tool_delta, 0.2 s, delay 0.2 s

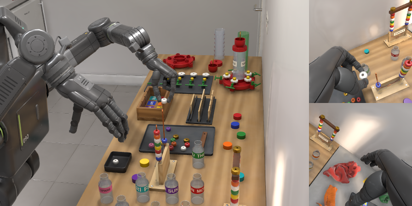R -149 482 823, 0 100 0, 98 0 -20, 96, tips 15 -12 123, 21 106 124, 4 106 125, -13 107 122, -28 104 102. L 0 652 1302, -7 94 -33, -98 0 21, 7, tips 15 -31 124, 15 -61 125, 7 -45 63, -10 -43 56, -22 -41 51. Base. Camera 914, -2 46 89, 100 5 0

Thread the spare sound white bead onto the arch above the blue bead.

R501500500 L508501497500500499493t501495498i501505499m500501502r500501502l500500501 B500500500
